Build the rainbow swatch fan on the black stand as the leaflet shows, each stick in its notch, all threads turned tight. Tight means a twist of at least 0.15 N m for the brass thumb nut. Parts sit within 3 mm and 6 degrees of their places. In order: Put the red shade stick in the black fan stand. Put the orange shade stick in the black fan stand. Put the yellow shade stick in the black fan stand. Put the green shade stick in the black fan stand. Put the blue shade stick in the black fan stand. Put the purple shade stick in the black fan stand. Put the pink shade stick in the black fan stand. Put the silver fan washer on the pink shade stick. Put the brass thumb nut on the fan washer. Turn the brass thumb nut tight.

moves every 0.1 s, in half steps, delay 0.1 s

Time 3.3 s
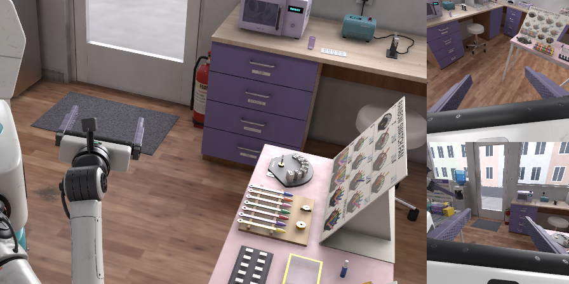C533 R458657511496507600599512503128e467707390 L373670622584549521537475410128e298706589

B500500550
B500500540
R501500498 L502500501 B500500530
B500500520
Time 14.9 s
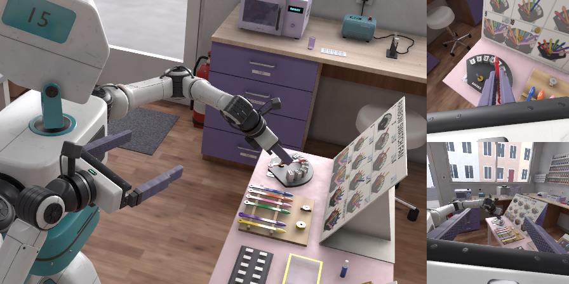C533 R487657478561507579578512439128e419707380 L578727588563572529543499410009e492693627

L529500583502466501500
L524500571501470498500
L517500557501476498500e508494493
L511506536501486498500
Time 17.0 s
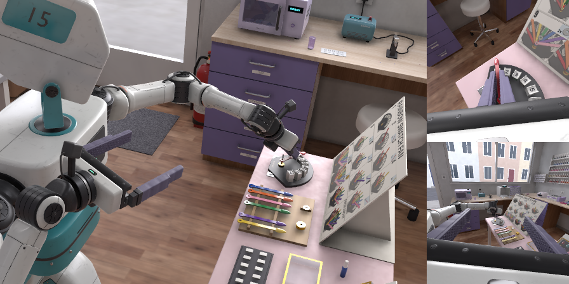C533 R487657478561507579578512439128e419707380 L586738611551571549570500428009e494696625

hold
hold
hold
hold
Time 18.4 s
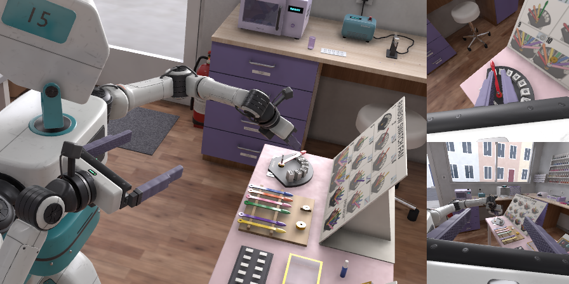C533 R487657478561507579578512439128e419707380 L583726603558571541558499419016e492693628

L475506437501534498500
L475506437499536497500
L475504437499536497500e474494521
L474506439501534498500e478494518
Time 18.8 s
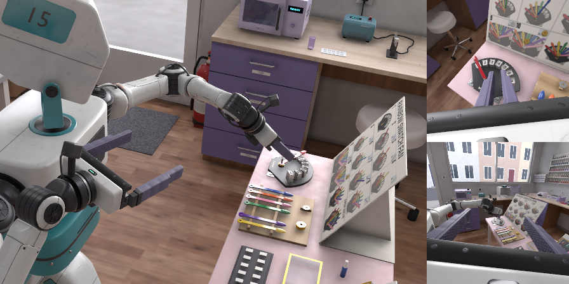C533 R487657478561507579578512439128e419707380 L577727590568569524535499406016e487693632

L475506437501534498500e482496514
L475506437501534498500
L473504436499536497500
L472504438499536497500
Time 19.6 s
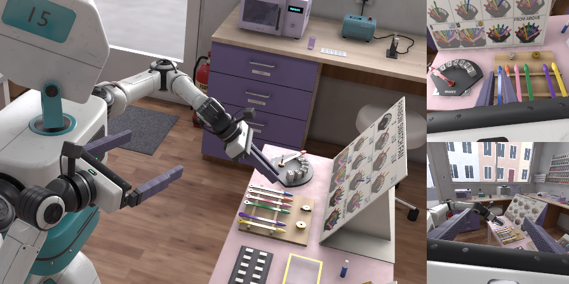C533 R487657478561507579578512439128e419707380 L566729563574566488484500401016e480693637

L491526482500510500500
L496520494
L501512498
hold
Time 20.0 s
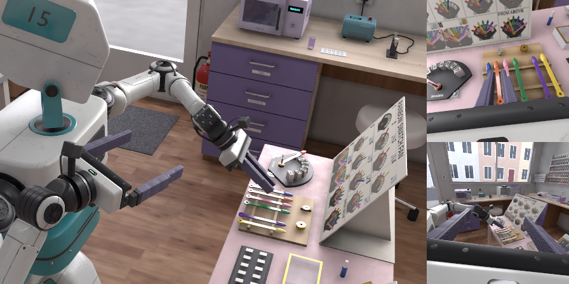C533 R487657478561507579578512439128e419707380 L563734558573566481475500403016e479694637

hold
hold
L500502500505500498500
L500504500511500496500
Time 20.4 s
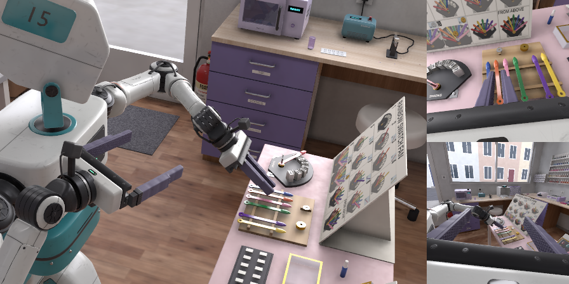C533 R487657478561507579578512439128e419707380 L564735558573566482475500403016e479694637

L498508499518500495500
L500510500525500494500
L500508500526500492500
L500506500523500493500
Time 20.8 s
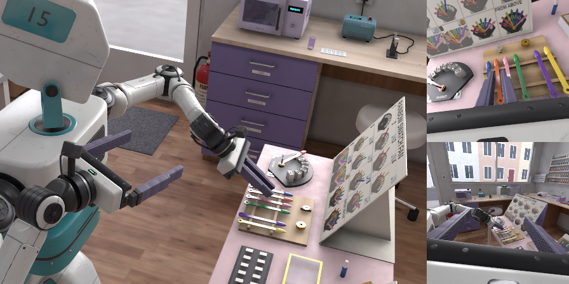C533 R487657478561507579578512439128e419707380 L563736558576565491475516404016e484696634

L500506500517500497500
L501504498510500498500
L500506500505500498500
Le504494497
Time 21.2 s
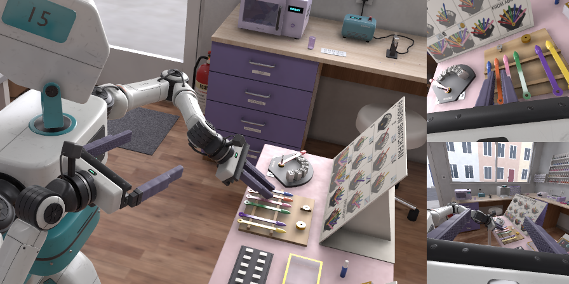C533 R487657478561507579578512439128e419707380 L563737558578563498476527407016e488697631

L500504500
hold
hold
L500500500
L500500500495500502500
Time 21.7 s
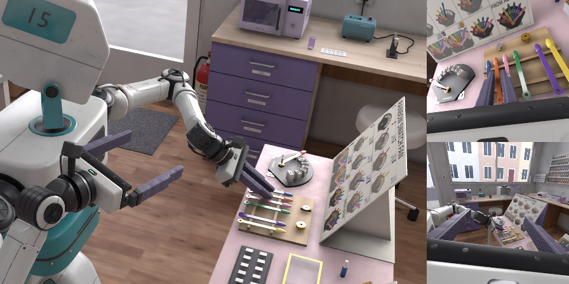C533 R487657478561507579578512439128e419707380 L563738558578563499476528407016e488697630

L500500500488500503500
L500500500478500505500
L500500500472500507500
L501498503474500508500
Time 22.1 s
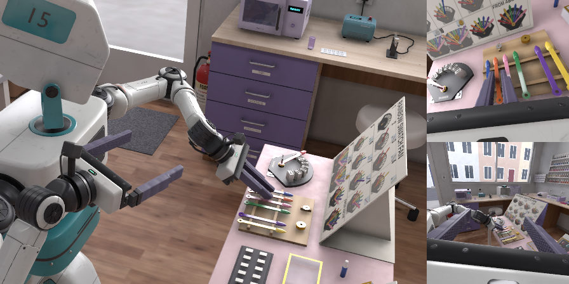C533 R487657478561507579578512439128e419707380 L563738558576564493476518405016e485696633

L501498503478500505500
L500500500485500504500
L500500500492500503500
hold
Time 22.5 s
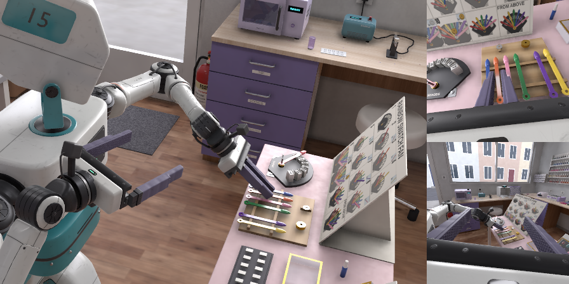C533 R487657478561507579578512439128e419707380 L563738558574565482475502403016e480695637

hold
hold
L500500500500500500484
hold
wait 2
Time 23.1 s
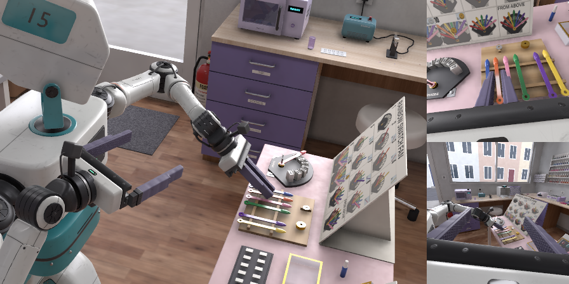C533 R487657478561507579578512439128e419707380 L564738558573566481475500403009e479695637

hold
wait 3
L500484500
L501466503500498500500
L510450520500492500500
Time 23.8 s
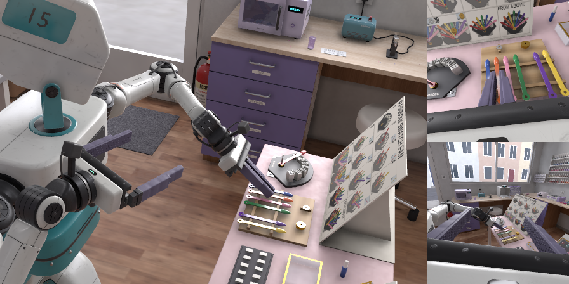C533 R487657478561507579578512439128e419707380 L564737558573566481475500403008e479694637

L521444539500484500500
L532462562500476500500
L542486578500468500500
L547498587500464500500
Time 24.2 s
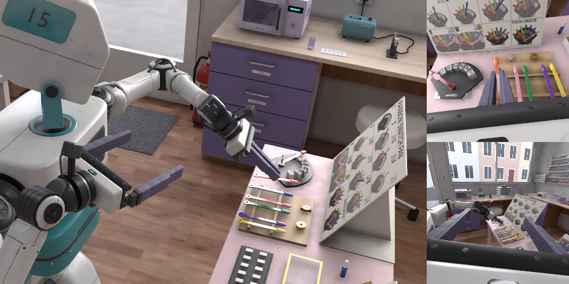C533 R487657478561507579578512439128e419707380 L568727566575566489486500401008e479692637

L547500587501464498500
L543500587501466498500e506496496
L543500587500466500500
L542500584500466500500
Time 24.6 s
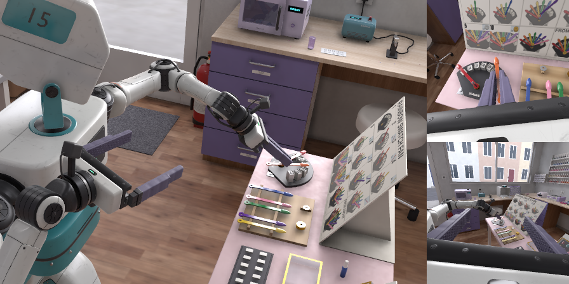C533 R487657478561507579578512439128e419707380 L578727585575566509512500401008e480692637

L538502578501468498500
L532500567501472498500
L526500552500478500500
L516506532500488500500
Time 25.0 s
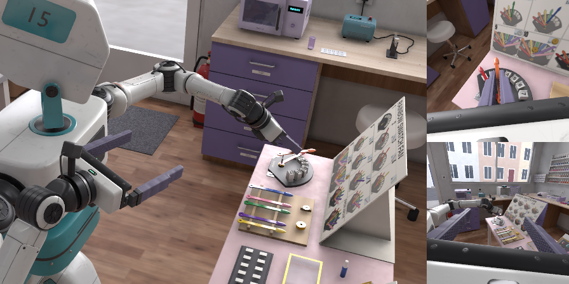C533 R487657478561507579578512439128e419707380 L586727602571566526535499406008e484693634

L507512514503494499500
L502510505
hold
hold
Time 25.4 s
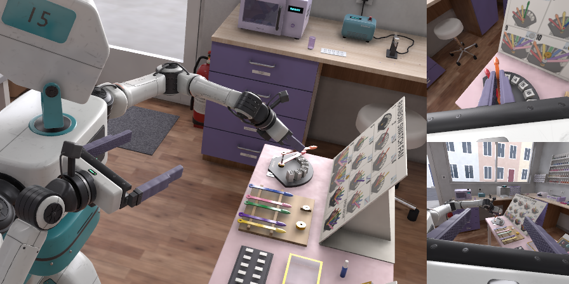C533 R487657478561507579578512439128e419707380 L588728606569565531541500409008e485694633

L500506500
L500512500498502499500
L500518500
L500522500
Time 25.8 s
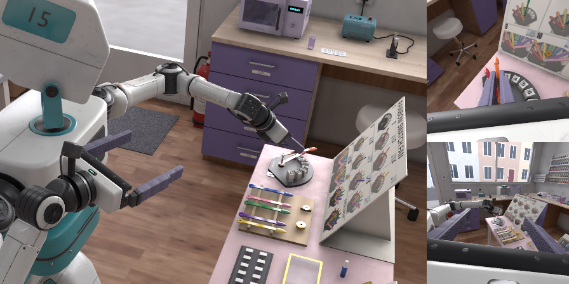C533 R487657478561507579578512439128e419707380 L588730606569565530541499409008e485694634

L500526500
L500528500
L500524500
L500516500499500502510
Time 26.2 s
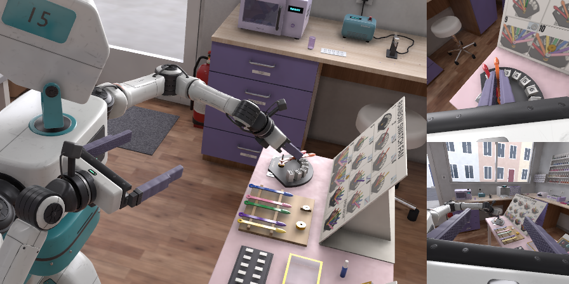C533 R487657478561507579578512439128e419707380 L588736606569565530541499409008e484695634

L500508500499500502507
hold
hold
hold
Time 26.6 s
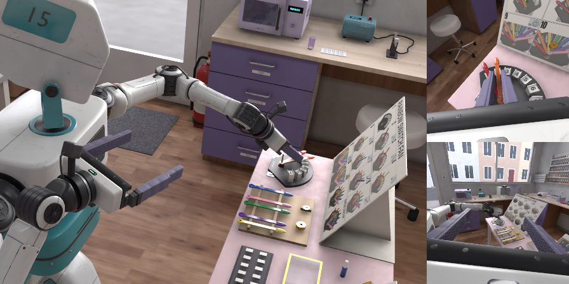C533 R487657478561507579578512439128e419707380 L588737606569566530541499409015e484696634

hold
L500484500
L499466497
L493446486501504498500
L489438468501508498500
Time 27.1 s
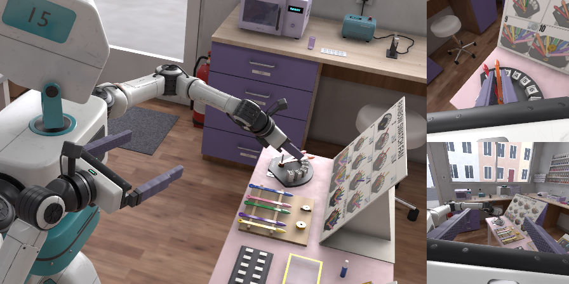C533 R487657478561507579578512439128e419707380 L588734606569566530540499409015e484695634

L477460442501514498500e503488499
L467490416501520498500e503490499
L464504405501522498500e507500495
L463506402501522498500e514506489
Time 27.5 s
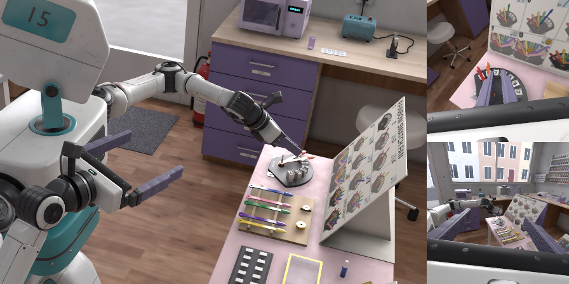C533 R487657478561507579578512439128e419707380 L583726594573564523531500405015e484693634

L462506404498522499500
L462506404498522499500
L460506403499522497500
L460506403501524498500
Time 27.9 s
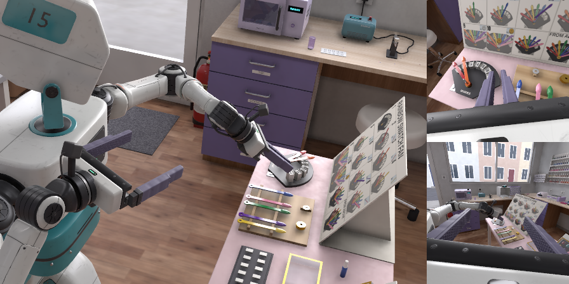C533 R487657478561507579578512439128e419707380 L575727573577563511515499401015e488694631

L462506404501524498500
L463504402501522498500
L460506403501522498500e533506467
L460506403498524499500e532504462
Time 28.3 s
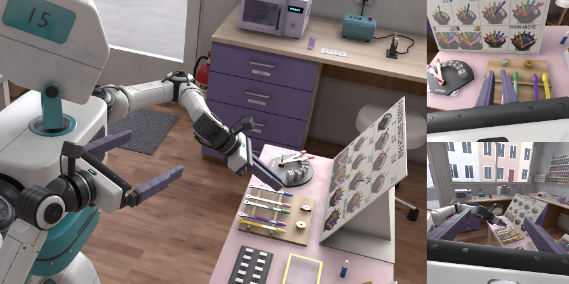C533 R487657478561507579578512439128e419707380 L566728552579562498498500400015e494697625

L463504407499522497500e533508458
L464506414499520497500
L471514431501516498500
L479526452500512500500
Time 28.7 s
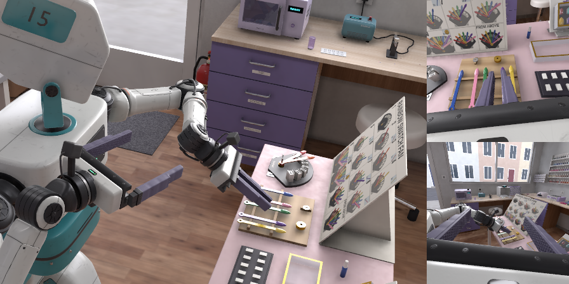C533 R487657478561507579578512439128e419707380 L558729532578560485482500402015e501698616

L490528475
L495520491500504500500
L499510497500502500500
hold
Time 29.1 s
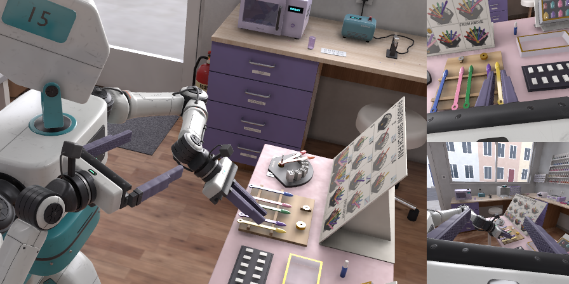C533 R487657478561507579578512439128e419707380 L555734525578560481476500403015e503702613

hold
hold
L502508501
L501516503
L501518503
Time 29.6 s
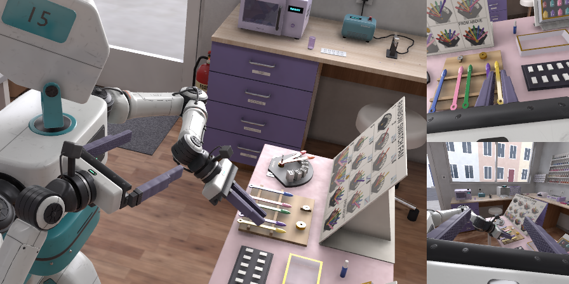C533 R487657478561507579578512439128e419707380 L555735525577560481476500403015e503702613

L500512500
hold
L500502500
L500500500500500500484
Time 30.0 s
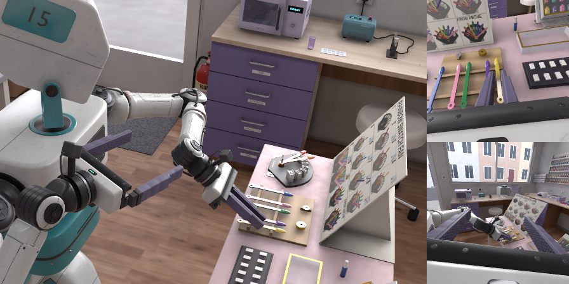C533 R487657478561507579578512439128e419707380 L555738525577560481476500403015e502703613

hold
hold
hold
hold
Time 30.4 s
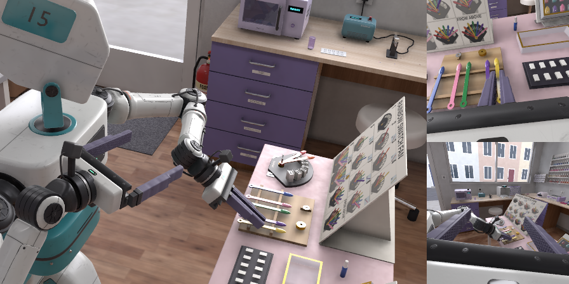C533 R487657478561507579578512439128e419707380 L555738525577560481476500403009e502703613

hold
L500484500
L503464504
L509448522500498500500
L520444545500494500500e484464532
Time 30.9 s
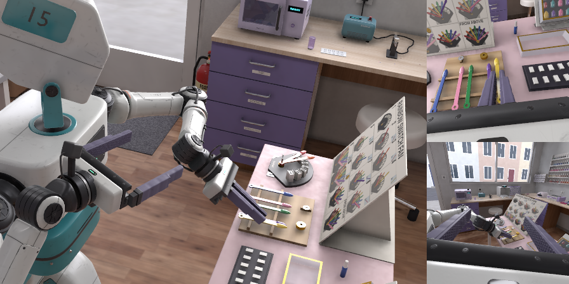C533 R487657478561507579578512439128e419707380 L555733526577560481476500403009e502702613

L532464573500490500500e468470549
L541488591500488500500e453482562
L545500597500488500500
L545500597500488500500
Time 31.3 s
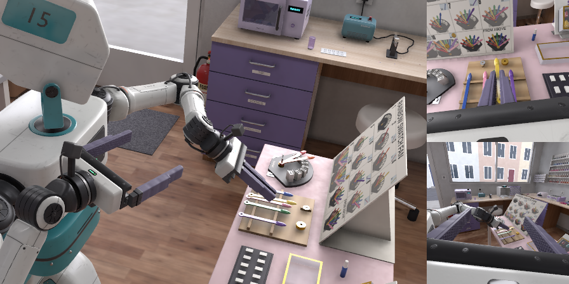C533 R487657478561507579578512439128e419707380 L563727543579560486483500401009e496696623

L544500599500488500500
L542502598500488500500
L542500598501488498500
L543500596501488498500
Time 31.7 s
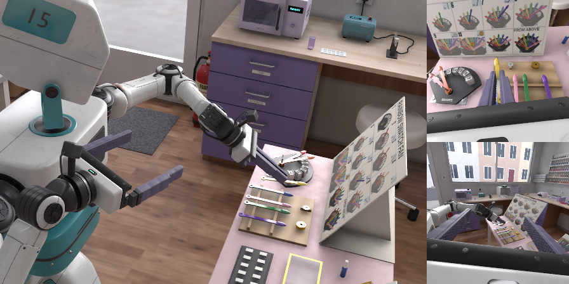C533 R487657478561507579578512439128e419707380 L572726564579560493492499400009e485694633

L545500597500488500500
L544498599500488500500e472484517
L541500595500488500500
L539498590500488500500
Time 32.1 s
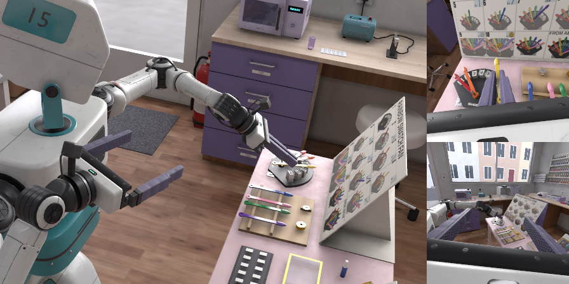C533 R487657478561507579578512439128e419707380 L582726585580560500500500400009e477692639

L534502576500490500500
L526502561501492498500
L517508539501494498500
L508510520
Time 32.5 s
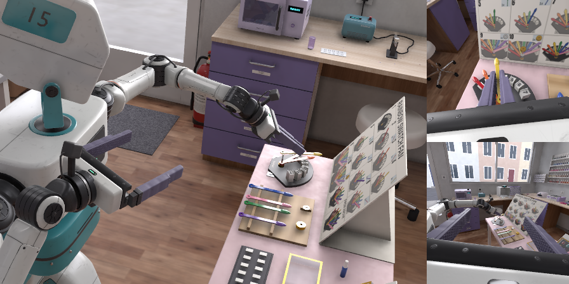C533 R487657478561507579578512439128e419707380 L589727600580560505507500400009e474691640

L502508505
L500504500
hold
hold
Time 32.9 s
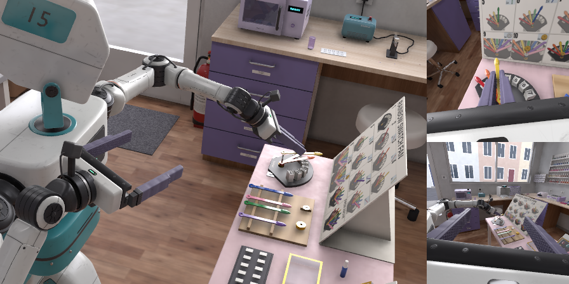C533 R487657478561507579578512439128e419707380 L589728602580560506508500400009e474691640

hold
L500506500
L500512500
L500520500
L500522500
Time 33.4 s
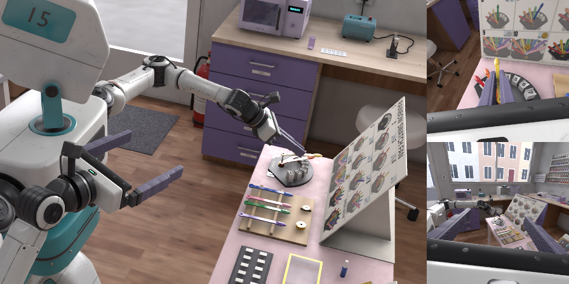C533 R487657478561507579578512439128e419707380 L589730602580560506508500400009e474692640

L500524500
L500524500
L500520500
L500514500500500500510
